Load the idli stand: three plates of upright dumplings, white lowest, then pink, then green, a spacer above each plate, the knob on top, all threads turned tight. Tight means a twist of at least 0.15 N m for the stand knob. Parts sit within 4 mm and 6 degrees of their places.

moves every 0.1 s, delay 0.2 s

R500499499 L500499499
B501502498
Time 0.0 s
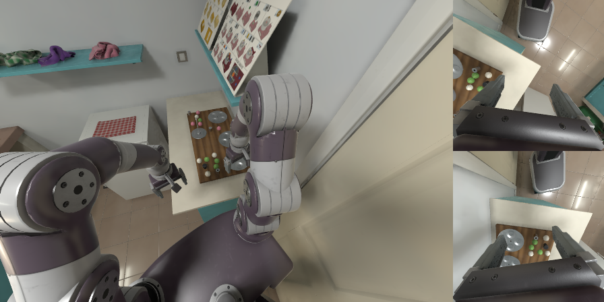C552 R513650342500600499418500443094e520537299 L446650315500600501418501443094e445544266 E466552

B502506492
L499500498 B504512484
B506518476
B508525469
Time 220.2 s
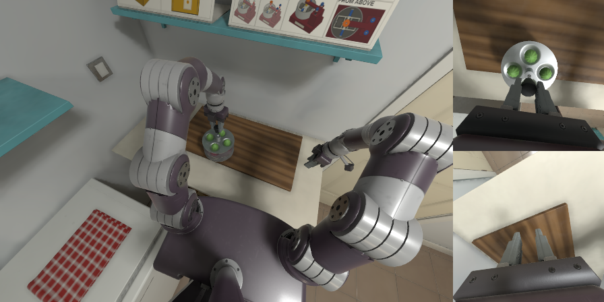C558 R599664334483598513439500420030e583556287 L490639368500600500589500454030e475545312 E518557

L501508499
hold
L500501499
hold
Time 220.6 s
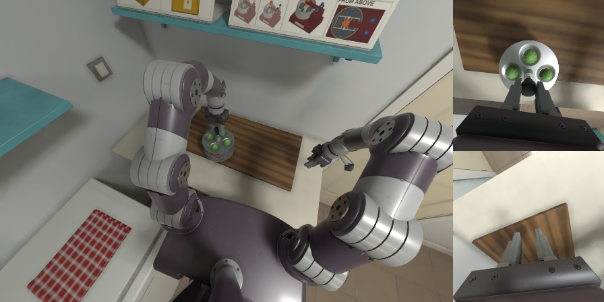C558 R599664334483598513439500420030e583556287 L491643368500600500589500454030e475547313 E518557

hold
L499501499
L499504499
L500506499
L500505499
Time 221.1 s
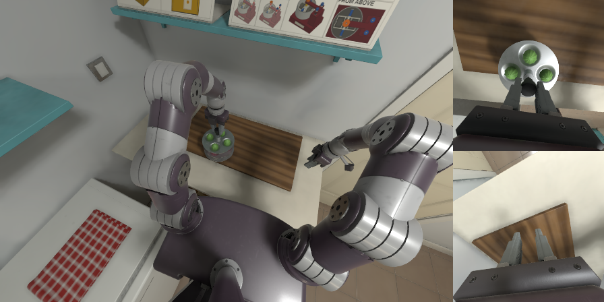C558 R599664334483598513439500420030e583556287 L491643368500600500589500454030e475547313 E518557

hold
hold
hold
L499502499
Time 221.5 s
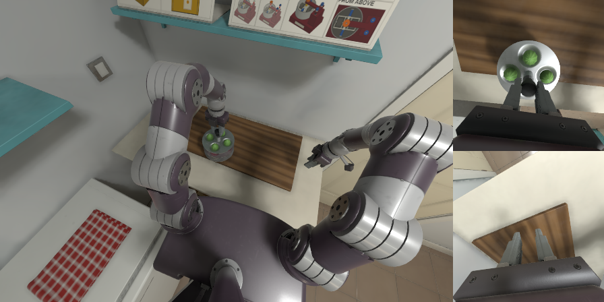C558 R599664334483598513439500420030e583556287 L491645368500600500589500454030e476547314 E518557

L499504499
L499504499
L500503499
L500504498
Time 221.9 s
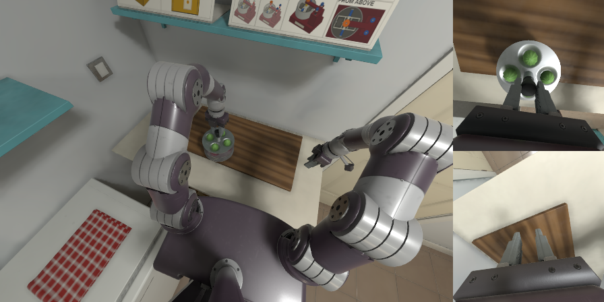C558 R599664334484598513439500420030e583556287 L491646368500600500589500454030e476548315 E518557

hold
hold
L500504498500511500500
L500504498500525500500
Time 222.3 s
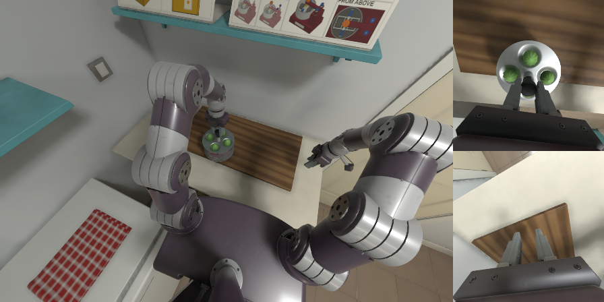C558 R599664334484598513439500420030e583556287 L491646368500600500589500454030e476548315 E518557

L500504498500538500500
L500504498500548500500
L500504499500553500500
L499503499500554500500
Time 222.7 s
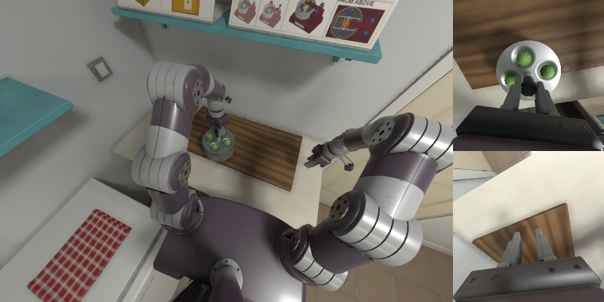C558 R599664334483598513439500420030e583556287 L491646368500600500556500417030e476548315 E518557

L499503499500554499500
L499503499499554500500
L499503499499554500500
L499503499499553500500
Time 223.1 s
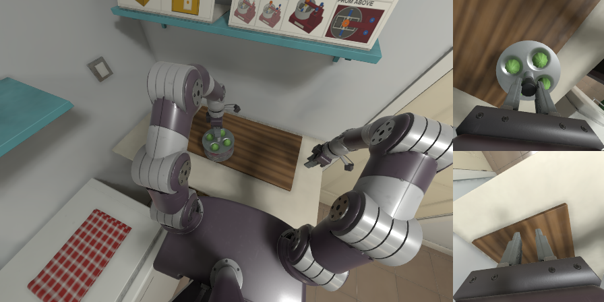C558 R599664334483598513439500420030e583556287 L491646368500600500481500402030e476548315 E518557

L499503500499554500500
L499503500499554500500
L500503500499554500500
L500503500499554500500
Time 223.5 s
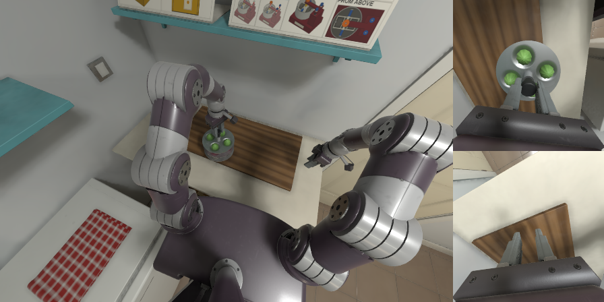C558 R599664334483598513439500420030e583556288 L491646368500600501418501442030e476548315 E518557

L500503500499554500500
L500503500499554500500
L500503500500554500500
L500503500500554500500
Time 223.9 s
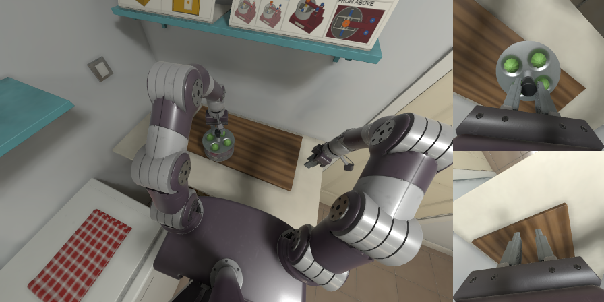C558 R599664334484598513439500420030e583556288 L491646368500600500401500516030e476548315 E518557

L501503500500554500500
L501503500500554500500
L501503500500554500500
L501503500499554500500
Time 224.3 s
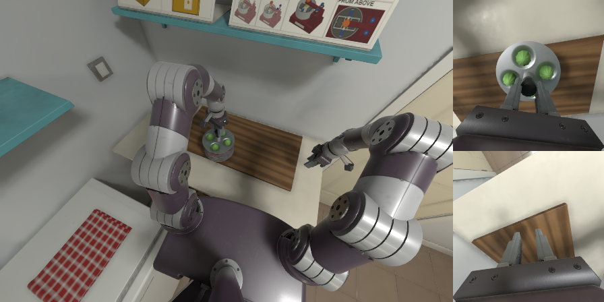C558 R599664334484598513439500420030e583556287 L491646368500600500441500581030e476548315 E518557

L501503500499554500500
L501503500499554500500
L501503499499554499500
L501503499499554499500
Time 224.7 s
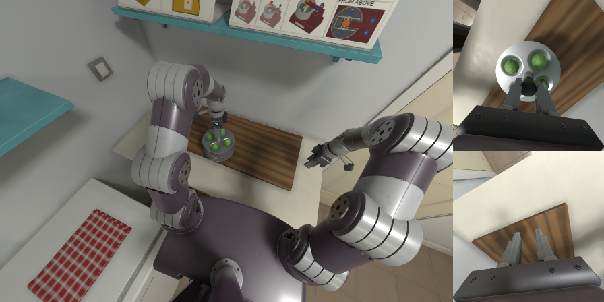C558 R599664334484598513439500420030e583556287 L491646368500600501514499599030e476548315 E518557

L501503499499554500500
L501503499499554500500
L501503498499554500500
L501503498499552500500
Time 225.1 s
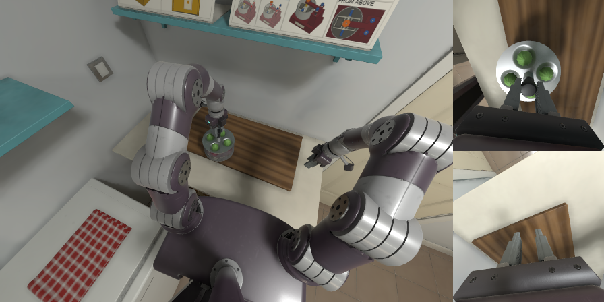C558 R599664334484598513439500420030e583556287 L491647368500600501580499561030e476548315 E518557

L501503498499545500500
L501502498499534500500
L500502498499519500500
hold
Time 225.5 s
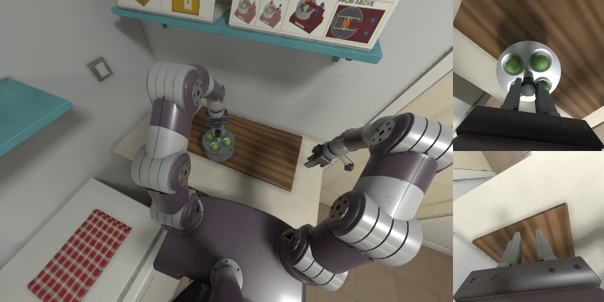C558 R599664334484598513439500420030e583556287 L491647368500600501600500502030e476548315 E518557

hold
hold
L500502498500500500510
L500502498500500500507
hold
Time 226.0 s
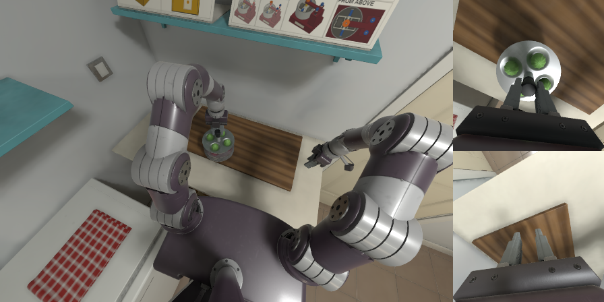C558 R599664334483598513439500420030e583556287 L491647368500600500600500496030e476548315 E518557

hold
L500499499500494500500
L500499499500483500500
L499499499500469500500
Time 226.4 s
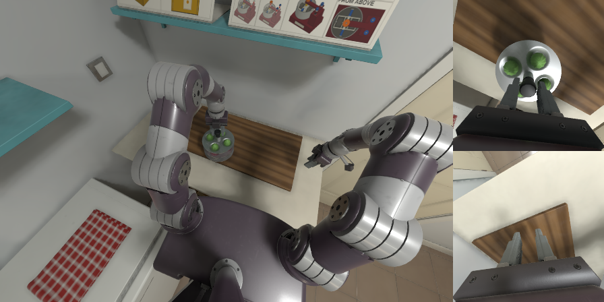C558 R599664334483598513439500420030e583555287 L491647368500600500600500496037e476548314 E518557

L499499499500456500500
L499499499500449500500
L500499499500447500500
L500499499500447501500
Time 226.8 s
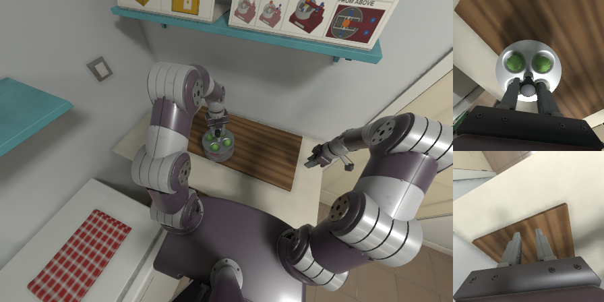C558 R599664334483598513439500420030e583556287 L491647368501600500589500545037e476548315 E518557

L500499499500446501500
L499499499500446500500
L499499499501447500500
L499499499500447500500
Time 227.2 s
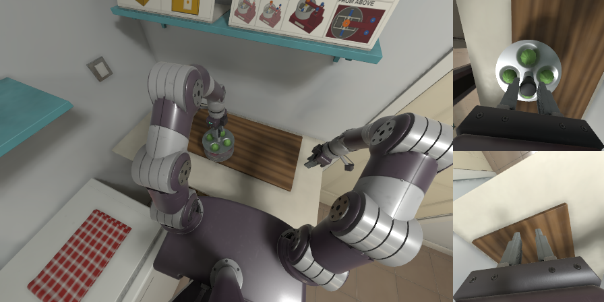C558 R599664334483598513439500420030e583556287 L491647368500600500532500595037e476548315 E518557

L500499499500447500500
L500499499500447500500
L500499499500446501500
L499499499500447500500
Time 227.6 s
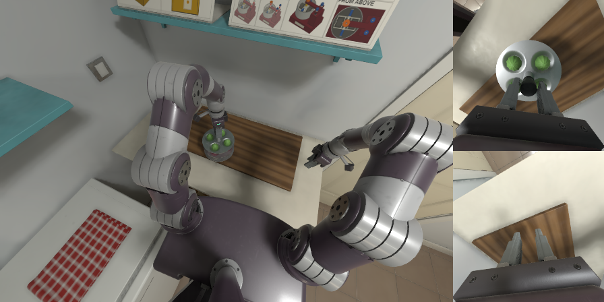C558 R599664334483598513439500420030e583556287 L491647368500600500457500590037e476548314 E518557

L499500499500447500500
L499500499500447500500
L500499499500447500500
L500498499501446500500
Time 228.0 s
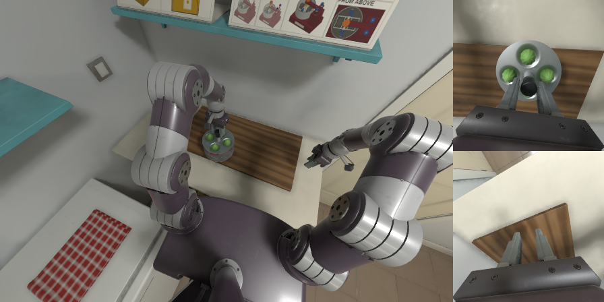C558 R599664334483598513439500420030e583556287 L491647368500600500406500534037e476548315 E518557

L499499499501447500500
L499499499500446500500
L499499499500447500500
L500499499500447500500
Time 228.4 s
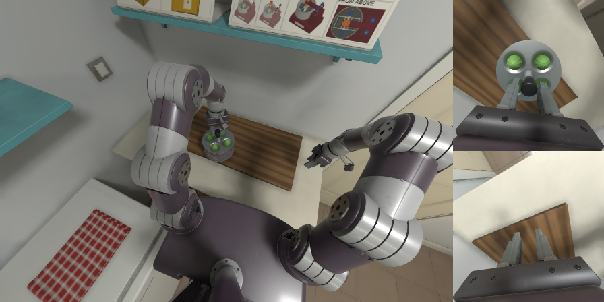C558 R599664334483598513439500420030e583556287 L491647368500600500409500459037e476548314 E518557

L500499499500446500500
L500499499500447500500
L499499499500447500500
L499499499500446500500
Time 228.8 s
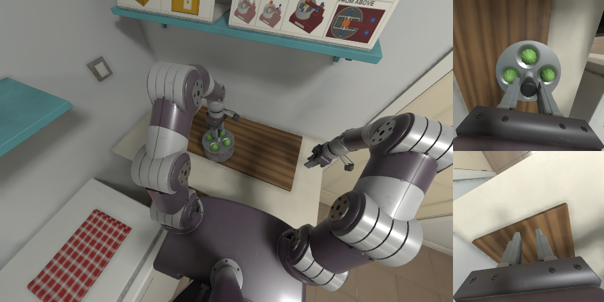C558 R599664334483598513439500420030e583556287 L491647368500600500464500407037e476548314 E518557

L499499499501447501500
L499499499501446501500
L500499499500447500500
L500499499500452500500
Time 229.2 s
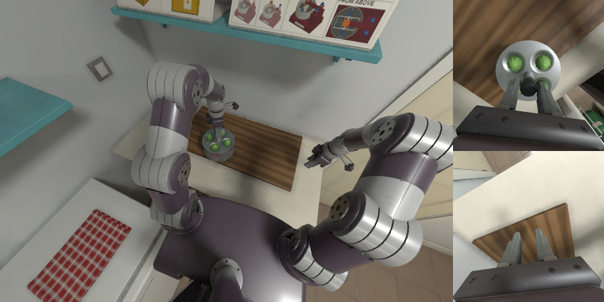C558 R599664334483598513439500420030e583556287 L491647368500600500540500408037e476548314 E518557

L499499499500461500500
L499499499500475500500
L499499499500488500500
hold
